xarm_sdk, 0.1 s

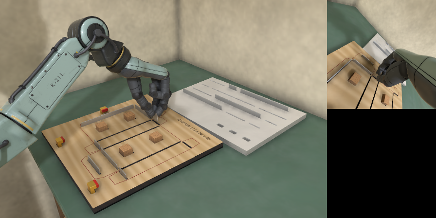R 583 -8 54, 2 -18 -98, 98 -18 5, 0, tips 20 48 148, 30 65 149, 9 63 150, -14 52 67. Base. Camera 110 -535 447, 61 63 -48, 70 -72 -5
arm.set_servo_cartesian([583.3, -8.5, 54.2, 177.0, 10.1, 78.9])
arm.set_gripper_position(0)
arm.move_thumb(19.7, 48.0, 148.2)
arm.move_index(29.9, 64.7, 149.3)
arm.move_middle(8.6, 63.3, 149.6)
arm.move_ring(-14.3, 51.6, 67.3)
base.move(0.0, 0.0, 0.0)

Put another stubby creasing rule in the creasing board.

arm.set_servo_cartesian([583.9, -8.6, 51.1, 177.0, 10.1, 79.2])
arm.set_gripper_position(3)
arm.move_thumb(21.0, 61.7, 143.6)
arm.move_index(29.3, 58.3, 147.4)
arm.move_middle(6.9, 56.2, 146.4)
arm.move_ring(-14.3, 51.6, 67.2)
